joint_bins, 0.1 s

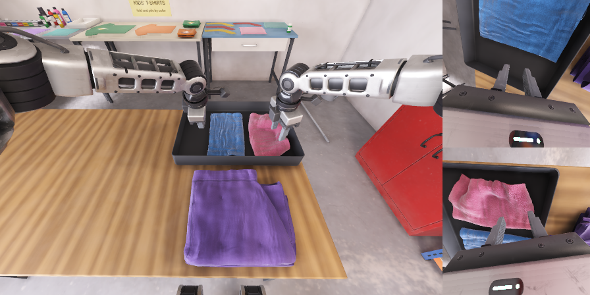R joints 94 29 -114 72 93 -68 -63, 561 -206 110, 11 -7 -99, -96 -28 -8, 48. L joints 96 17 -112 76 80 -61 -26, 587 72 140, 38 0 -93, -93 0 -38, 30. Torso joints 445. Base. Head 0 48. Camera 119 0 517, 67 0 -74, 0 -100 0

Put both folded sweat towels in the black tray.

128 128 129 129 131 126 136 111 128 128 128 128 128 128 128 70 128 128 128 128 128 128
